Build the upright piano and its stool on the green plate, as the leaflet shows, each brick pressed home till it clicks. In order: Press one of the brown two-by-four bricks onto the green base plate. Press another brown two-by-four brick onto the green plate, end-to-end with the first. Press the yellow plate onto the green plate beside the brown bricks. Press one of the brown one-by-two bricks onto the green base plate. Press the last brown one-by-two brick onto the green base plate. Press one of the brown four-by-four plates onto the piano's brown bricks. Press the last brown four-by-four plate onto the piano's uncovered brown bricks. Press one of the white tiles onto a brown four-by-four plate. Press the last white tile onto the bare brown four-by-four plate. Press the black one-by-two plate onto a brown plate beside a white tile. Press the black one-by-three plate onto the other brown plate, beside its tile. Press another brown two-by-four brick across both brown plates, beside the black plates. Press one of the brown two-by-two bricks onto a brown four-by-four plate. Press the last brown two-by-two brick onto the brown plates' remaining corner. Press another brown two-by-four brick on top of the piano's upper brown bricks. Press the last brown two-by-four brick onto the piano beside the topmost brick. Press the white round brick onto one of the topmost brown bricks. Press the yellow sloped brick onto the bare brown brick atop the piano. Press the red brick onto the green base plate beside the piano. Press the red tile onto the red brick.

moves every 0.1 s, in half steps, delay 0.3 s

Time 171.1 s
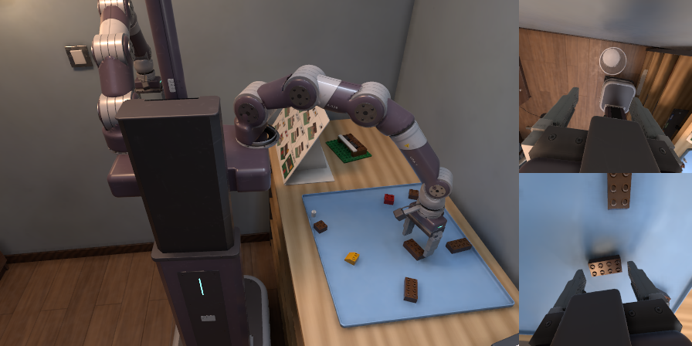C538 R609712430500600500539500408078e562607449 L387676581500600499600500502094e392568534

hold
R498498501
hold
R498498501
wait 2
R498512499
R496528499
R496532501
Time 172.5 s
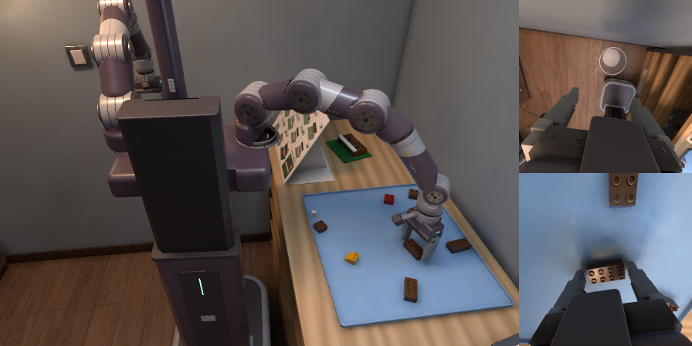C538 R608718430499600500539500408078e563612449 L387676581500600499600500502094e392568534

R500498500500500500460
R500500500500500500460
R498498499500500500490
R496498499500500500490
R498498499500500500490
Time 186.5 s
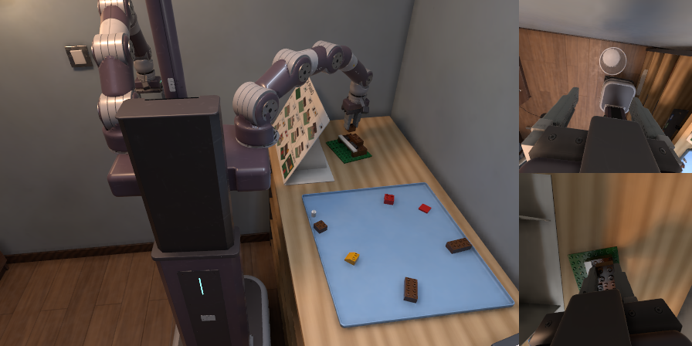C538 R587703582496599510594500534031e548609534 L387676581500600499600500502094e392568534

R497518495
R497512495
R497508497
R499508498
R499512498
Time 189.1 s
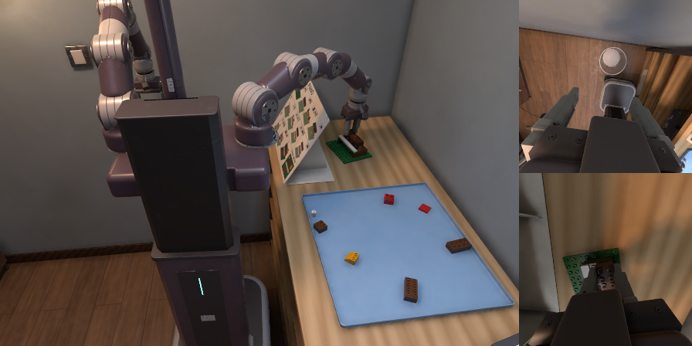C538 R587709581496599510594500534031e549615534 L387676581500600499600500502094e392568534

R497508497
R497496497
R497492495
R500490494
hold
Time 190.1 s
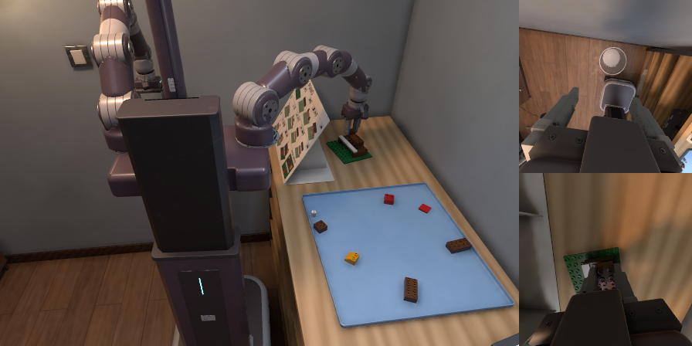C538 R588708581496599510594500534031e548613534 L387676581500600499600500502094e392568534

R497516497
R497520497
hold
hold
R497508497
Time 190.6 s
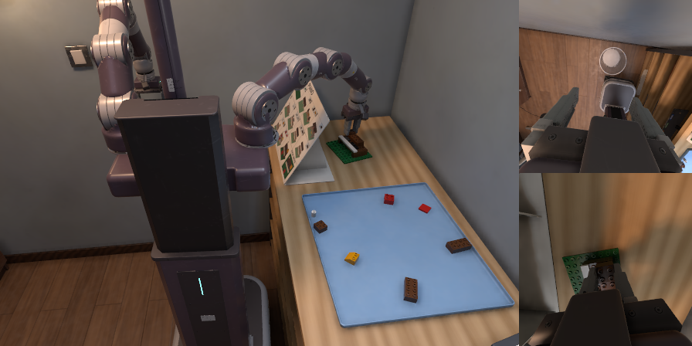C538 R588709581496599510594500534031e549615534 L387676581500600499600500502094e392568534

R497496495
R500492494
R500490494
hold
R499496496
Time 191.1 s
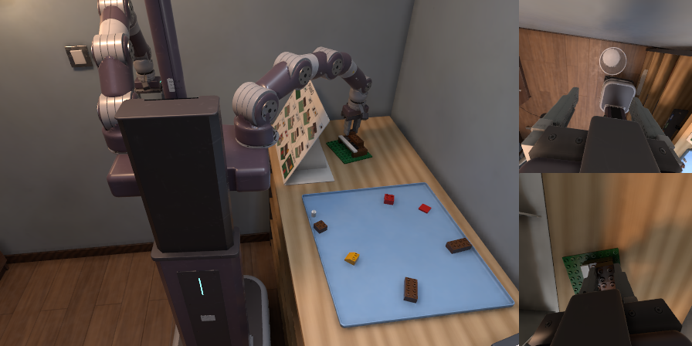C538 R588709581496599510594500534031e549614534 L387676582500600499600500502094e392568534

R499502498
R498506499
R498508499
R499510498
R497516497
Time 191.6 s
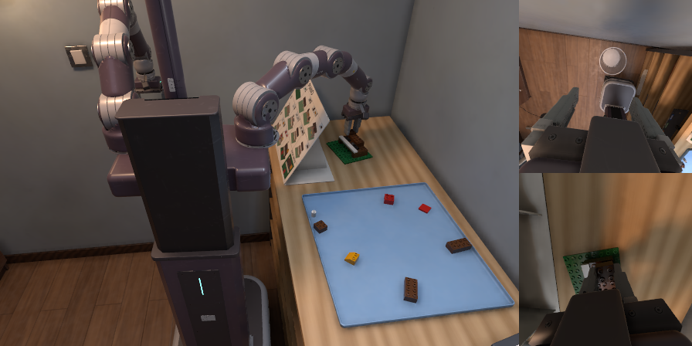C538 R588708580496599510594500534031e549613534 L387676581500600499600500503094e392568534

R497520497
hold
hold
R497508497
R497496495
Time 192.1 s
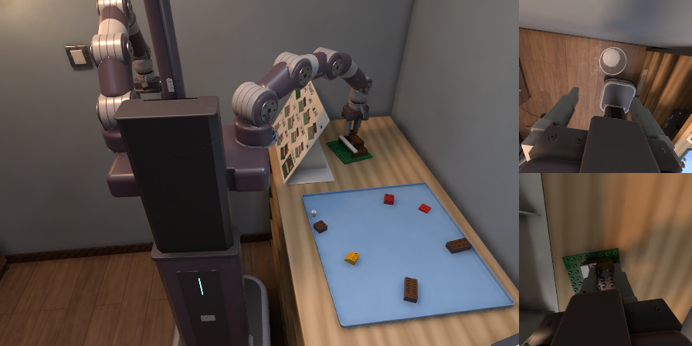C538 R588709580496599510594500534031e549615534 L387676581500600499600500502094e392568534

R498492493
R500490492
hold
R499496496
R499504498
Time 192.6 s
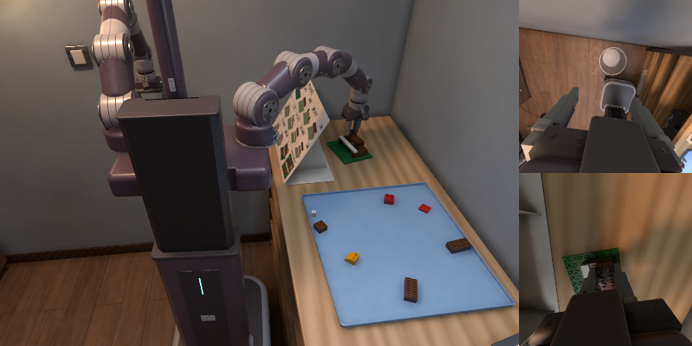C538 R588709580496599509594500534031e549613533 L387676582500600499600500502094e392568534

R498508499
R498508499
R497510497
R497516497
R497520497
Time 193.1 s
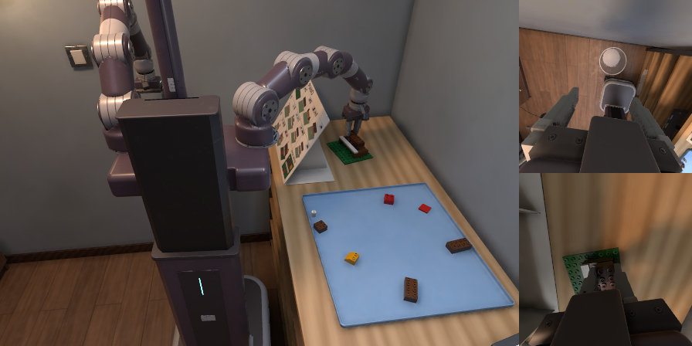C538 R588709580496599510594500534031e549613533 L387676581500600499600500503094e392568534

R497522497
hold
hold
R497508497
R497496495
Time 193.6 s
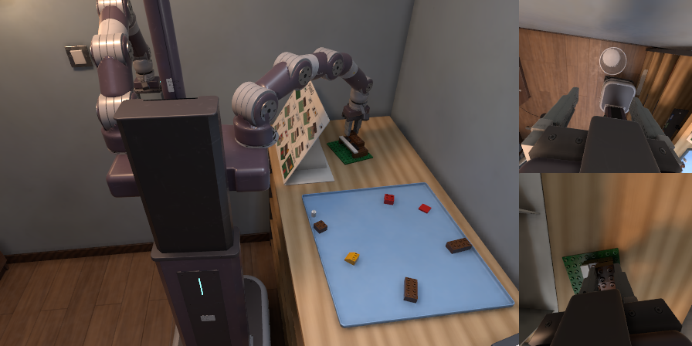C538 R588709580496599510594500534031e549614533 L387676581500600499600500502094e392568534

R500492494
R500490492
hold
R497496497
R497504497
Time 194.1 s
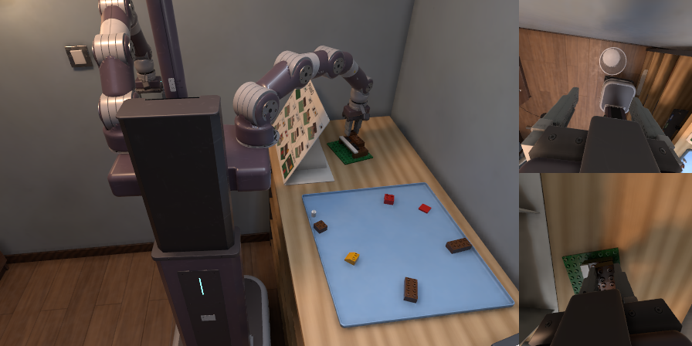C538 R589709579496599509594500534031e549613533 L387676582500600499600500502094e392568534

R498508499
R500508500
R499510498
R499516498
R499520498
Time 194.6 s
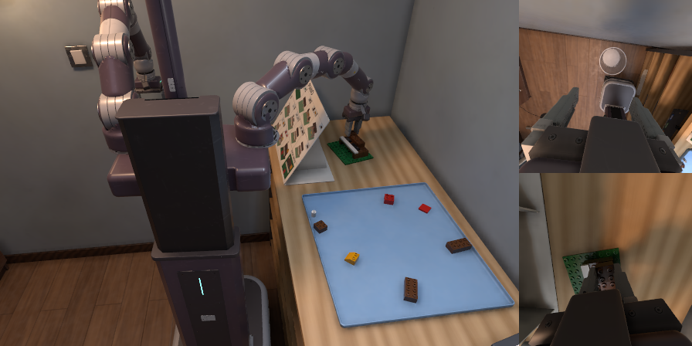C538 R588709579496599509594500534031e549613533 L387676581500600499600500502094e392568534

hold
hold
hold
R497508497
R497496495500502500500
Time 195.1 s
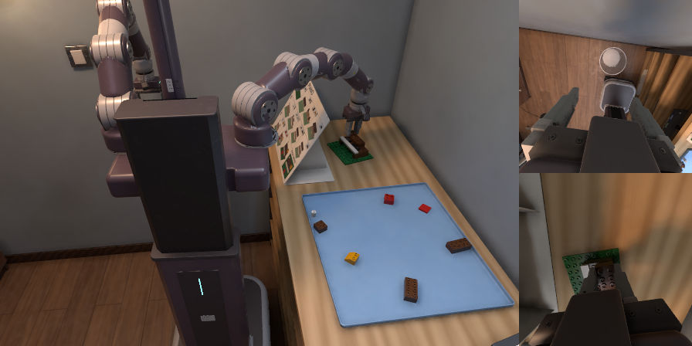C538 R588709579496599510594500534031e549614533 L387676581500600499600500502094e392568534

R500492494
R502490492
R500492494
R497498495
R497504497
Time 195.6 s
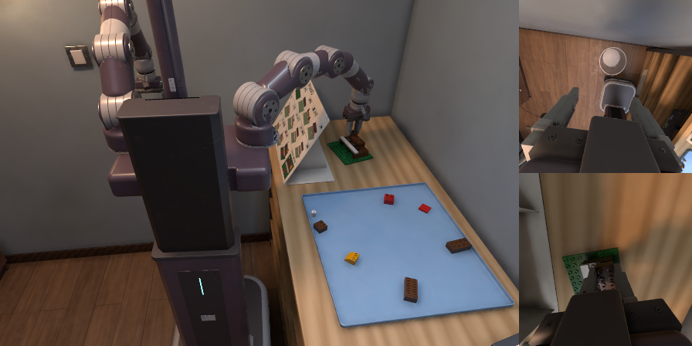C538 R589708579496599510594500533031e549612533 L387676582500600499600500502094e392568534

R498508499
R498508499
R498510499
R498516499
R498520499
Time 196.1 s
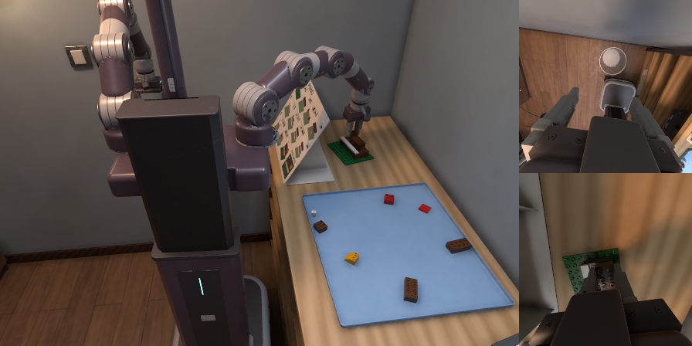C538 R589709578496599510594500534031e550613533 L387676581500600499600500502094e392568534

R499522498
hold
hold
R497516497
R497510495
R497506495500502500500
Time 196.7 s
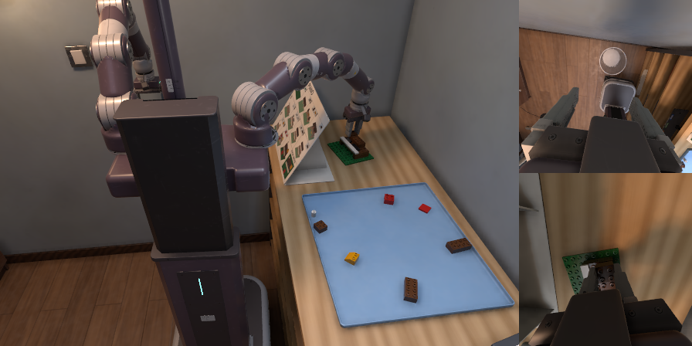C538 R589709578496599510594500534031e550614533 L387676581500600499600500502094e392568534

R497504495
R497502495
hold
hold
R497502495
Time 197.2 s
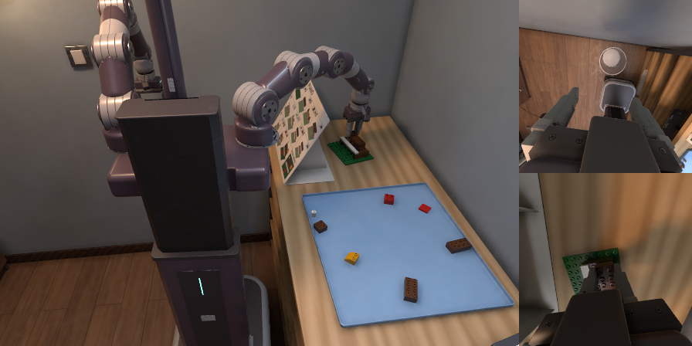C538 R589709578496599510595500533031e550613532 L387676582500600499600500503094e392568534

R498502493
hold
hold
R497504495
hold
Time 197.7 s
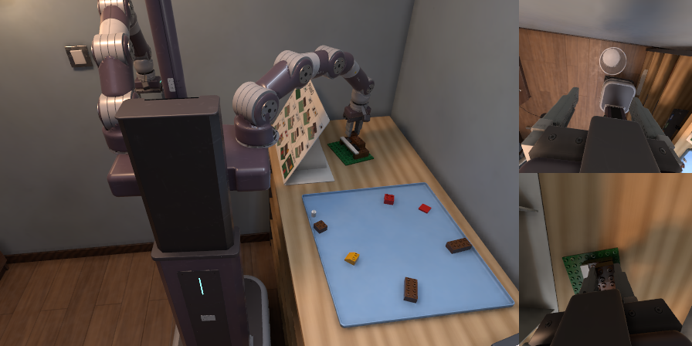C538 R589709578496599510595500533031e550612532 L387676581500600499600500503094e392568534

hold
R497500497
R497496497501500498500
R499492498502500492500
R499492498506502487500
hold
R498494499501500496500
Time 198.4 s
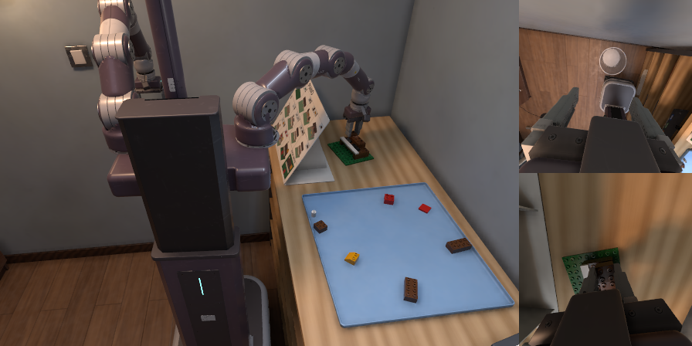C538 R589709578497599511595500533031e549612532 L387676581500600499600500502094e392568534

R498496499
hold
R499498498
hold
R499500498
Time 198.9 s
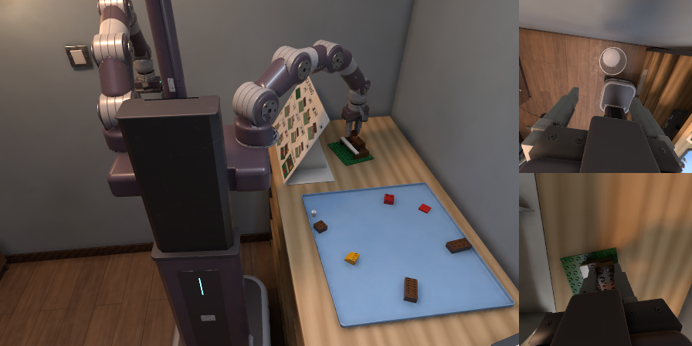C538 R589708578503599513594493532031e548608532 L387676581500600499600500502094e392568534

hold
R499500498
R499500498
R499500498
hold
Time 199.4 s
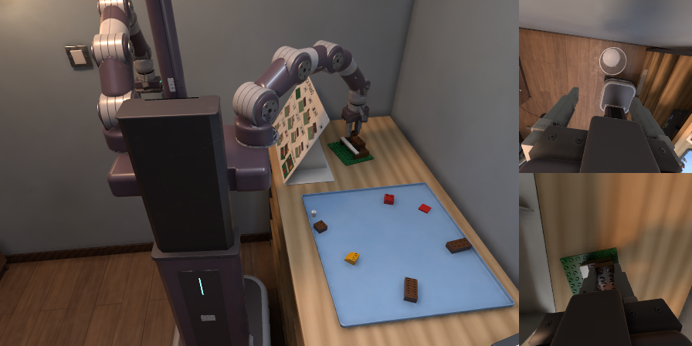C538 R589708578503599513594493532031e548608532 L387676581500600499600500502094e392568534

hold
R499498498
R501500498
R500502500
R498504499
R497506497
R497510497
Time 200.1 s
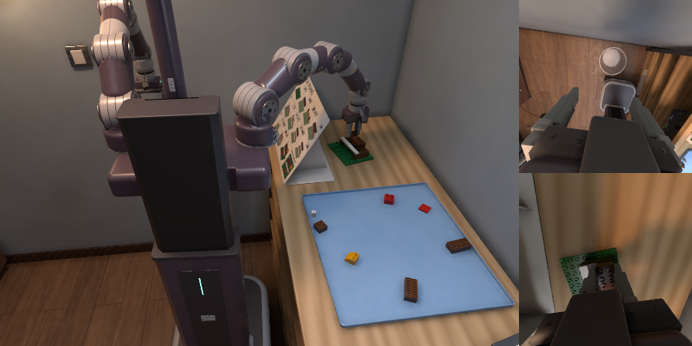C538 R589709578503599513594493532031e548609532 L387676581500600499600500502094e392568534

R497514497
R499516498
R499514498
hold
hold
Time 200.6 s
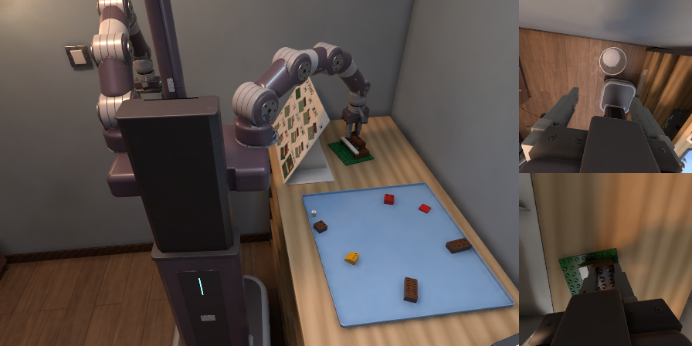C538 R589710578504599513594492532031e548610532 L387676581500600499600500502094e392568534

R499506498
R499500498500500500510
R499498498500500500508
R497498495
hold
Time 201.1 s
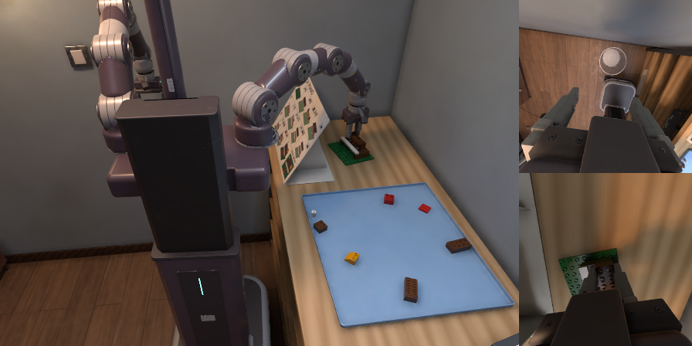C538 R589710578503599513595493532031e548610532 L387676581500600499600500502094e392568534

R497494495
R497476489
R498460477498498499500
R496464443494496500500
R493478407489492503503
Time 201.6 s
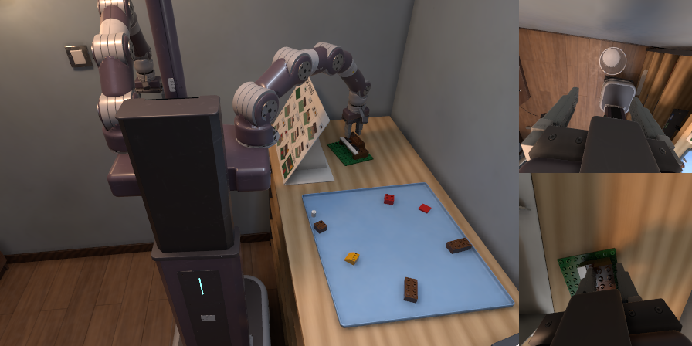C538 R589709577503599513595493532039e548609532 L387676581500600499600500502094e392568534

R494488391487490503500
R495492387489490503503
R493494386491488502500
R493494386492488500500e515462452 Le499504502
R492496388494488500500
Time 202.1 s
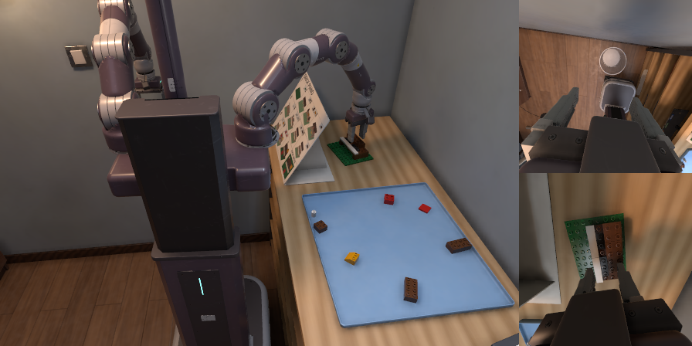C538 R589703557501600506592496538045e549597524 L387676581500600499600500503094e392568534

R493496386494488500500
R488498389496488501500
R481500392498488501500
R470502393498490501500
R461504397498492499500
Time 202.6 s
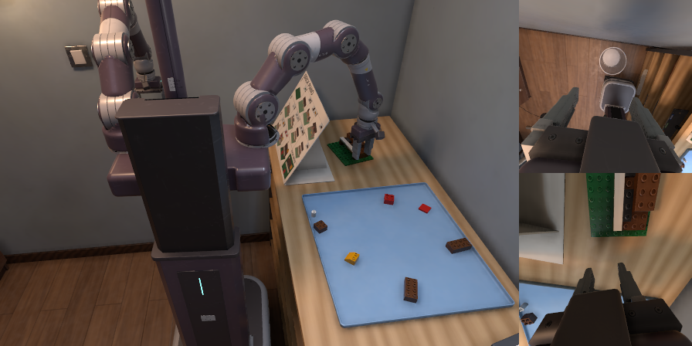C538 R587702527501600501588499548045e552587510 L387676581500600499600500502094e392568534

R451504402498492499500
R445506405
R437508409
R432508412
R429508415498502499500
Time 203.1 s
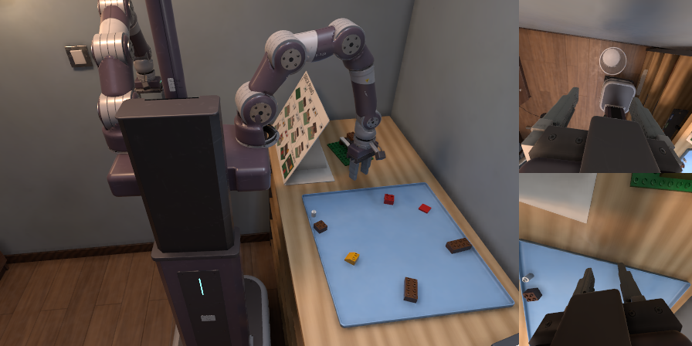C538 R578704499500600501583499555045e552582494 L387676581500600499600500503094e392568534

R427510417
R427512417498504501500e474506435 Le500498500
R428512419499504502500e452510431 Le499498502
R434508422500504500500e436510438 Le499498504
R440506428500504500500e431510447 Le499498504
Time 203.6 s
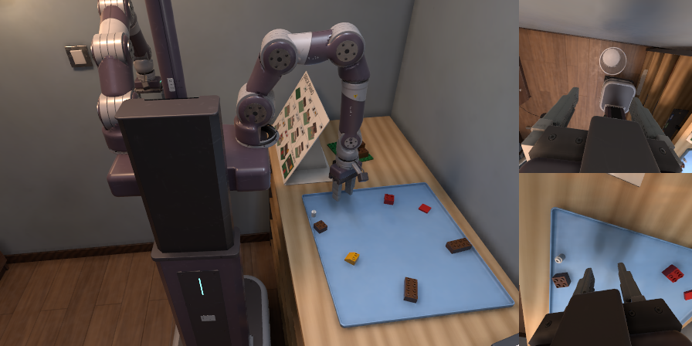C538 R560707476501600500584500555045e549580478 L387676581500600499600500502094e392568534

R451506442
R464506455499502502500
R478508467498502501500
R487510478
R495506488
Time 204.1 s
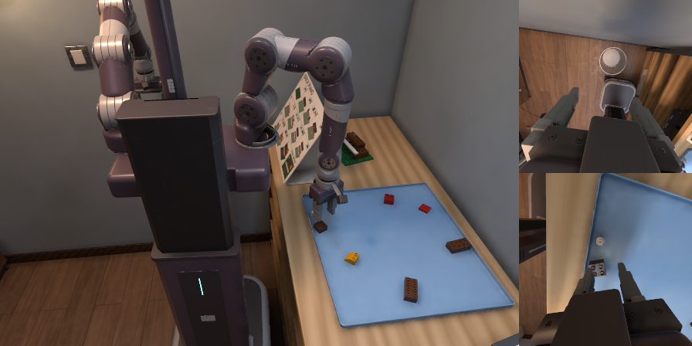C538 R543710458500600501586499552045e538583460 L387676581500600499600500503094e392567534

hold
R501498498
hold
hold
hold
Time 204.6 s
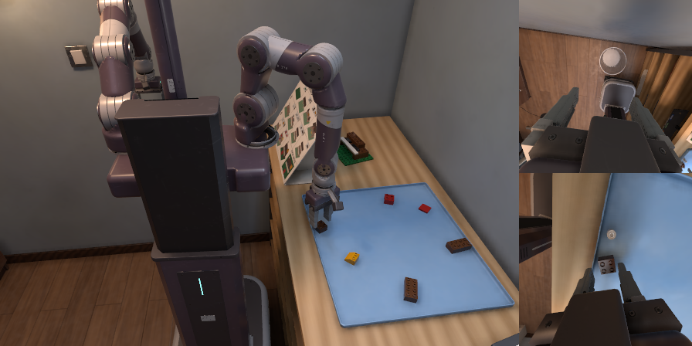C538 R541712454500600500586500551045e532585458 L387676581500600499600500502094e392567534

hold
R500500500
hold
hold
hold
R500512500
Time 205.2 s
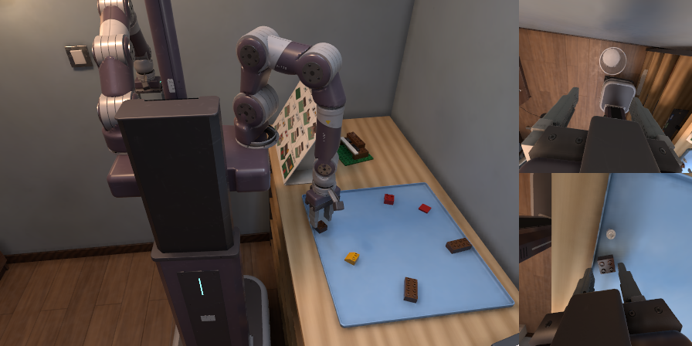C538 R541712454500600500586500551045e532585459 L387676581500600499600500502094e392567534

R500522500500498500500
R502522499
R502518499
R498510499
R498502499
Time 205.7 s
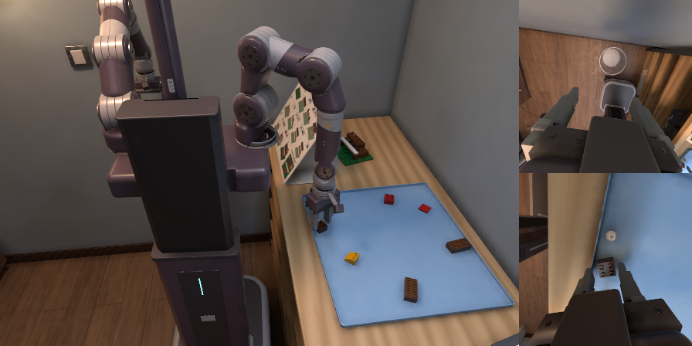C538 R541715454500600500586501552045e532588459 L387676581500600499600500502094e392567534

hold
R500498500501500498460
R500498500500500500460
R498500499500500500469
hold
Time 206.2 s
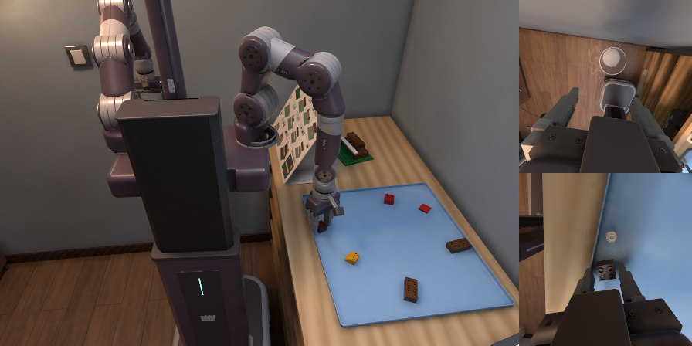C538 R541717454500600500585500552044e532591459 L387676581500600499600500502094e392567534

hold
hold
R508480508
R519464522
R542468546
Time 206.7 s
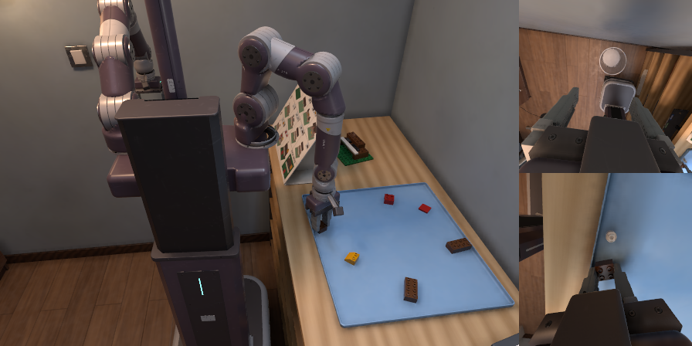C538 R541717454500600499585500552031e532591459 L387676581500600499600500502094e392567534

R558478569502498501500e565478550 Le501500498
R565484581e580482556 Le501500496
R565486583e587484560 Le501502496
R563488581
R565488581
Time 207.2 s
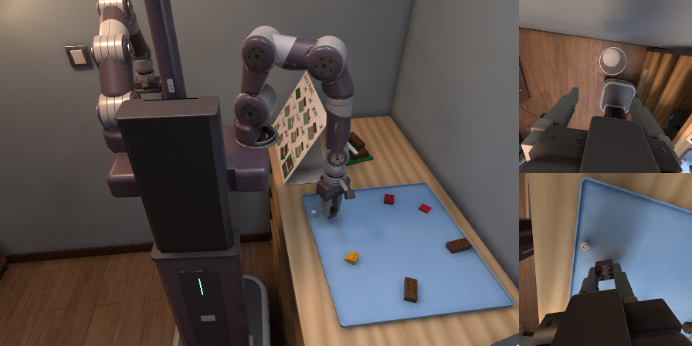C538 R552710466500600499585501553031e538585467 L387676581500600499600500502094e392567534

R566484586
R566482586501502498500
R566484588502504499500
R563484589502506501500
R558486592502506501500
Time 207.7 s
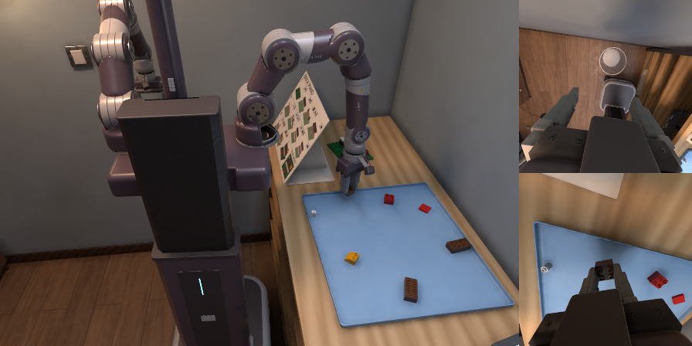C538 R570706489500600499585501552031e550582485 L387676581500600499600500502094e392568534

R552486594502508499500
R542486598502510499500
R537488601502512499500
R533490604502512499500
R529490603502512499500
